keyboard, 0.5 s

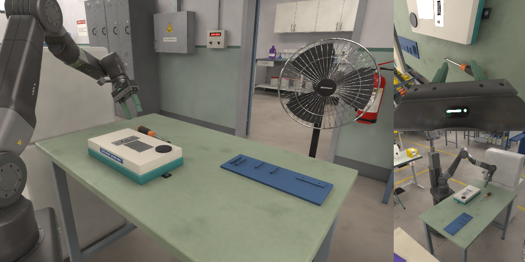R -248 263 955, 41 82 -39, -75 55 38, 55. Base. Camera 371, 0 33 94, 100 -1 0

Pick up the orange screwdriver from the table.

> d5 f7 w12 k12 q16 j5
